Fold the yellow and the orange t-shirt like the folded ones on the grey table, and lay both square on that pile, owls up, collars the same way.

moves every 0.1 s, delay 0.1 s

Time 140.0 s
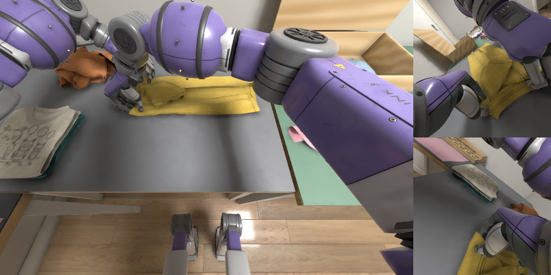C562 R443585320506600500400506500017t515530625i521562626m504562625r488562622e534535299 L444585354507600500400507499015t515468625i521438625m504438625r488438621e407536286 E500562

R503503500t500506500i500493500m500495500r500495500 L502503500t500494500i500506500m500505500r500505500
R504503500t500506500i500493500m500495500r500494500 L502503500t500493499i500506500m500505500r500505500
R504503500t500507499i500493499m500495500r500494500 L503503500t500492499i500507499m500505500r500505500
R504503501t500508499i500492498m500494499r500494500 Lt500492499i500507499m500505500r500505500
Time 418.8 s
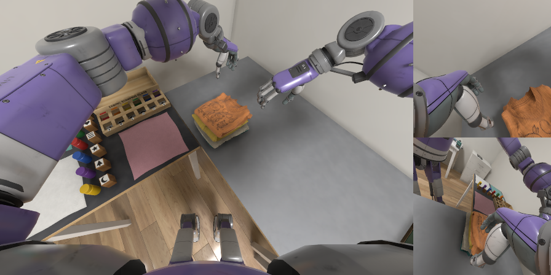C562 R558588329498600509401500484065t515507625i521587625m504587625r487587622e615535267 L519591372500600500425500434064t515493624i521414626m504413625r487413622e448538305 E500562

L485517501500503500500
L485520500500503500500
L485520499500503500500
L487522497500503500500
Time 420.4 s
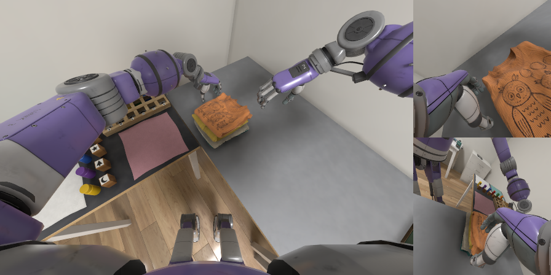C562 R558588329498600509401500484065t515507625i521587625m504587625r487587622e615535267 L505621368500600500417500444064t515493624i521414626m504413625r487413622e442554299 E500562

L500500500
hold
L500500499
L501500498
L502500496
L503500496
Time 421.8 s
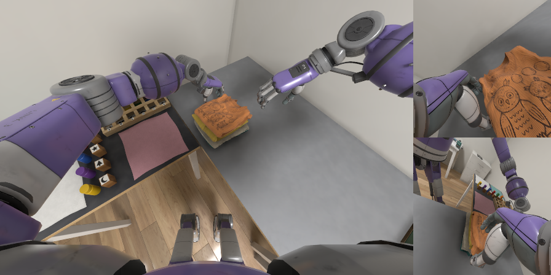C562 R558588329498600509401500484065t515507625i521587625m504587625r487587622e615535267 L508621363500600500417500444064t515493624i521414626m504413625r487413622e439554298 E500562

L502500496
L501500497
L501500498
hold
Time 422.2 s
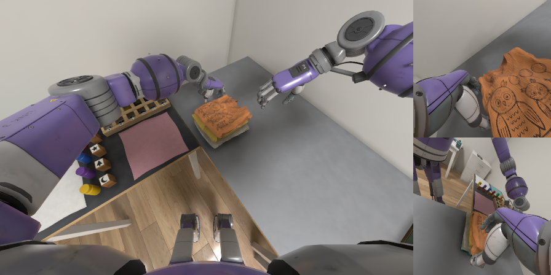C562 R558588329498600509401500484065t515507625i521587625m504587625r487587622e615535267 L509621362500600500417500444064t515493624i521414626m504413625r487413622e438554298 E500562

hold
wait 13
R498501501500503500500
R497502502500506500500
R495503502499507500500
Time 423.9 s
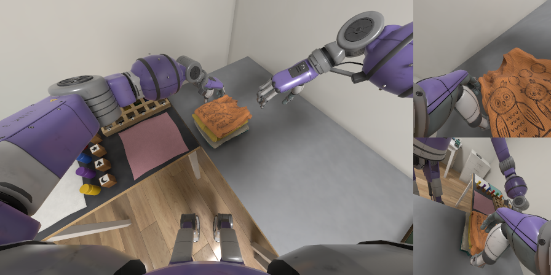C562 R558588329499600509401500487065t515507625i521587625m504587625r487587622e616535267 L509621362500600500417500444064t515493624i521414626m504413625r487413622e438554298 E500562

R495503503499508500500
R493504503499510500500
R493504503499511500500
R493505503499512500500
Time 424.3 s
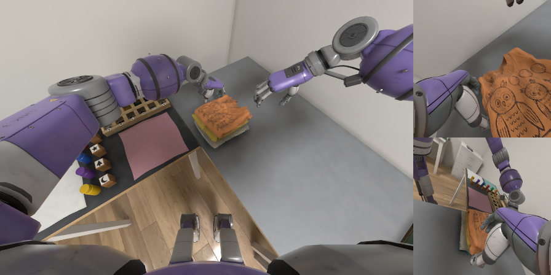C562 R555590330500600507400500499065t515507625i521587625m504587625r487587622e616535267 L509621362500600500417500444064t515493624i521414626m504413625r487413622e438554298 E500562

R493506504499513500500
R492507503499513501500
R491508503499513501500
R491509502499514500500
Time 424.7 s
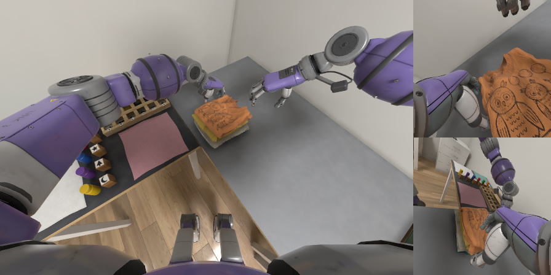C562 R552592331500600505402499517065t515507625i521587625m504587625r487587622e616536266 L509621362500600500417500444064t515493624i521414626m504413625r487413622e438554298 E500562

R491509501498515500500
R491509501499515500500
R491509501499514501500
R491510500499514501500e500499501
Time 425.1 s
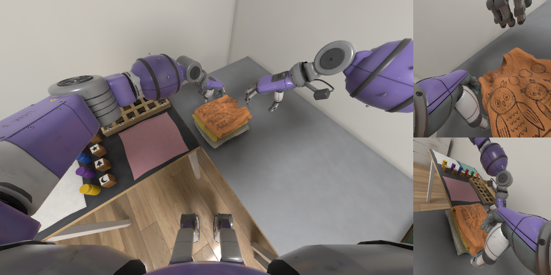C562 R549596332501600503407500538065t515507625i521587625m504587625r487587622e616537266 L509621362500600500417500444064t515493624i521414626m504413625r487413622e438554298 E500562

R491510499499515500500
R490510499499515501500
R490510499500514501500
R492513499499514501500
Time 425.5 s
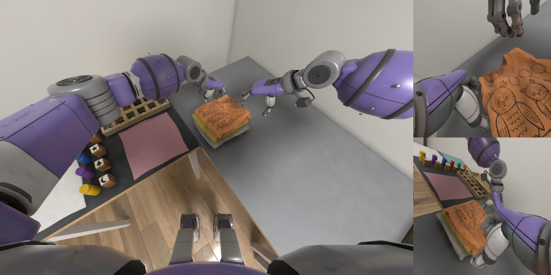C562 R545600331501600501417500556065t515507625i521587625m504587625r487587622e616537266 L509621362500600500417500444064t515493624i521414626m504413625r487413622e438554298 E500562

R494514499499513501500
R496515499499511501500
R497516500500510500500
R499518501500507500500
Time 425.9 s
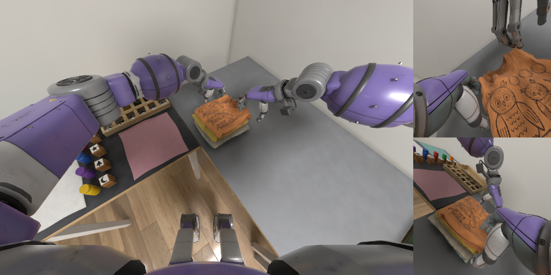C562 R542606331500600500428500570065t515507625i521587625m504587625r487587622e615540267 L509621362500600500417500444064t515493624i521414626m504413625r487413622e438554298 E500562

R500520501500504500500
R500521500500502500500
R500519500500502500500
R500511500
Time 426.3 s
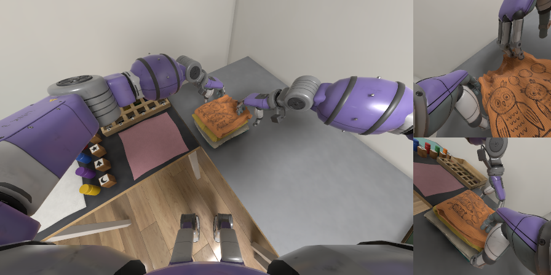C562 R542614331500600500432500574065t515507625i521587625m504587625r487587622e613544267 L509621362500600500417500444064t515493624i521414626m504413625r487413622e438554298 E500562

hold
hold
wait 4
R501500499
R501500497
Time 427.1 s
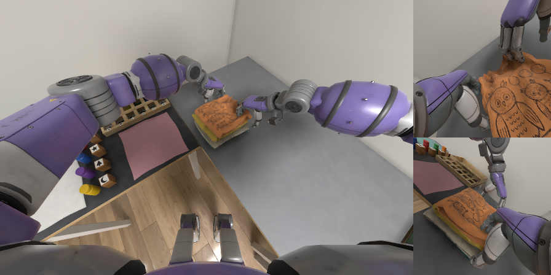C562 R542616331500600500433500574065t515507625i521587625m504587625r487587622e613545267 L509621362500600500417500444064t515493624i521414626m504413625r487413622e438554298 E500562

R502500496
R502500495
R502500495
R502500495
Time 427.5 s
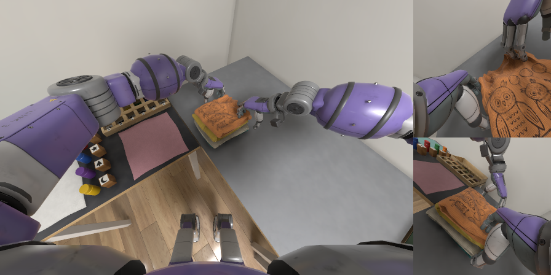C562 R543616329500600500433500574065t515507625i521587625m504587625r487587622e614545266 L509621362500600500417500444064t515493624i521414626m504413625r487413622e438554298 E500562

R502500495
R502500495
R502500496
R501500497
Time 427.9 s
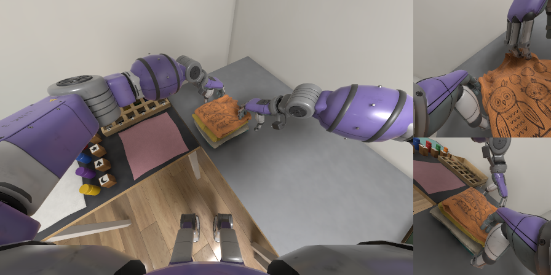C562 R544616327500600500433500574065t515507625i521587625m504587625r487587622e615544265 L509621362500600500417500444064t515493624i521414626m504413625r487413622e438554298 E500562

R501500498
hold
hold
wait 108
R500496500 L497499504
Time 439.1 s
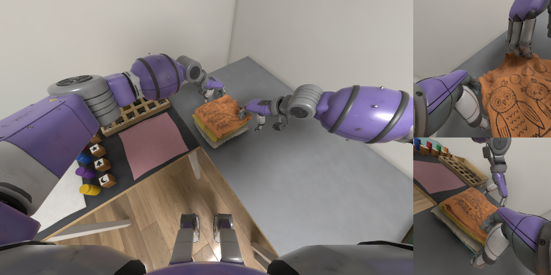C562 R544616327500600500433500574065t515507625i521587625m504587625r487587622e615544264 L509621362500600500417500444064t515493624i521414626m504413625r487413622e438554298 E500562

R499492499 L495498508
R499488499 L493496510
R500487499 L493495510
R501485499 L493492510500499500500
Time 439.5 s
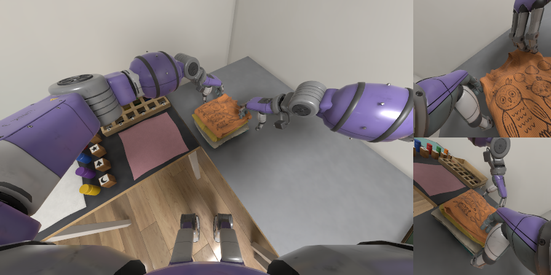C562 R544612327500600500433500574065t515507625i521587625m504587625r487587622e616543264 L507620365500600500417500444064t515493624i521414626m504413625r487413622e439554298 E500562

R502484499 L494490509
R504482498e504488497 L494486508500498500500
R506482496500501500500 L493482507500497500500
R509482494 L493477506500496500500e492484503
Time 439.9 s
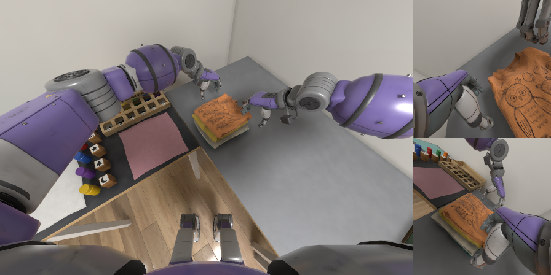C562 R545606326500600500433500574065t515507625i521587625m504587625r487587622e617540262 L504615368500600500418500442064t515493624i521414626m504413625r487413622e439552299 E500562

R511483492500501500500 L493477504500497500500e491484503
R513484492500501500500 L494476504500496500500
R514487492499502500500 L493478503500495500500
R515487493 L491477503500495500500
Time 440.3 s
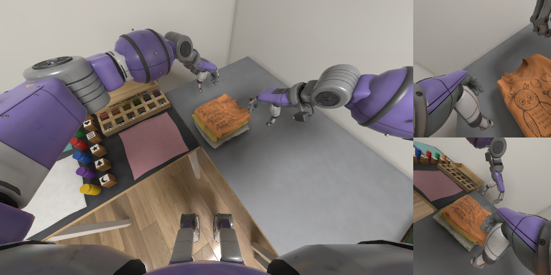C562 R550599323500600500435500576065t515507625i521587625m504587625r487587622e620536257 L502606371500600500422500438064t515493624i521414626m504413625r487413622e435546301 E500562

R515487493500502500500 L490477502500494500500
R516487492500502500500 L489476502500493500500
R517489492500502500500 L490478501500494500500
R518490492500502500500 L489479500500494500500
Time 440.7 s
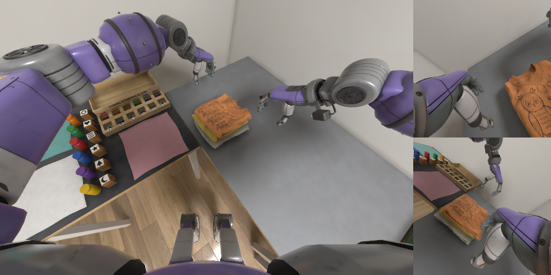C562 R556594320500600500437500578065t515507625i521587625m504587625r487587622e623532250 L497596371500600500428500431064t515493624i521414626m504413625r487413622e430542301 E500562

R519491493 L488480499500494500500
R519492493500502500500 L488480499499494500500
R519493493 L488481498499495500500
R519494493500502500500 L489482498500495500500
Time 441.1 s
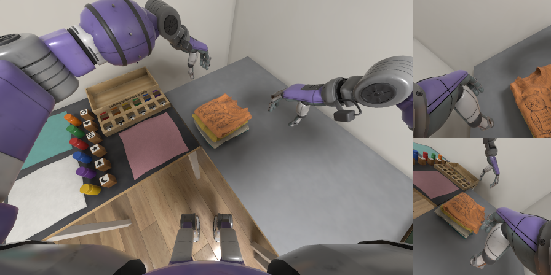C562 R564590317500600500439500579065t515507625i521587625m504587625r487587622e626529243 L493588371500600500434500425064t515493624i521414626m504413625r487413622e425538300 E500562

R518495493 L489484497500495500500e488488497
R517497494499501500500 L490486497500496500500
R516498495499501500500 L490486497500496500500
R514499496 L492489497500497500500
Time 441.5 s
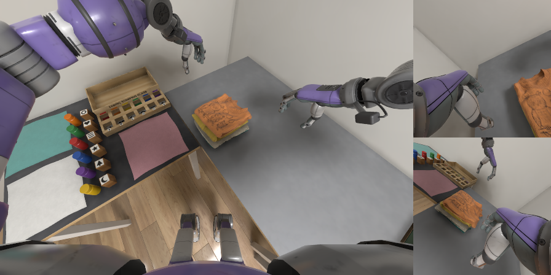C562 R571588314500600500440500580065t515507625i521587625m504587625r487587622e627526235 L488581370500600500438500421064t515493624i521414626m504413625r487413622e420533298 E500562

R511499496500501500500 L493491498500497500500
L496495499
R502500499
L500500500
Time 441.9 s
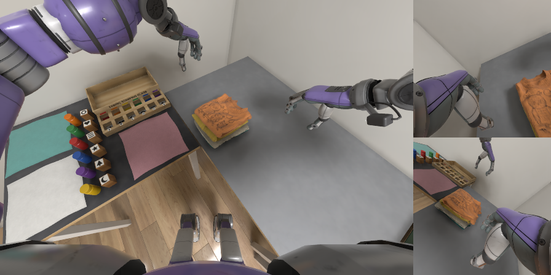C562 R575588313500600500441500581065t515507625i521587625m504587625r487587622e627524232 L486578369500600500441501419064t515493624i521414626m504413625r487413622e418531297 E500562

hold
hold
hold
hold
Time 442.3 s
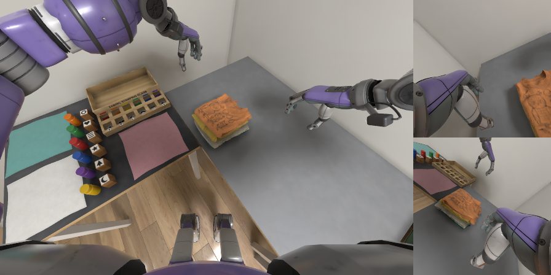C562 R575588313500600500441500581065t515507625i521587625m504587625r487587622e627524232 L486578369500600500441500419064t515493624i521414626m504413625r487413622e418531297 E500562

hold
hold
hold
hold
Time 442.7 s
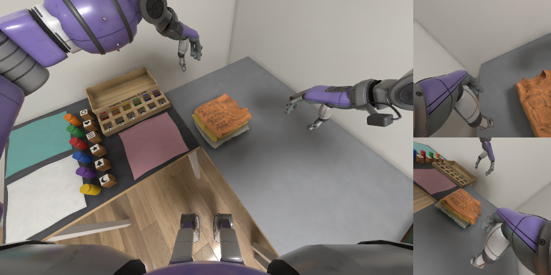C562 R575588313500600500441500581065t515507625i521587625m504587625r487587622e627524232 L486578369500600500441500419064t515493624i521414626m504413625r487413622e418531297 E500562

done
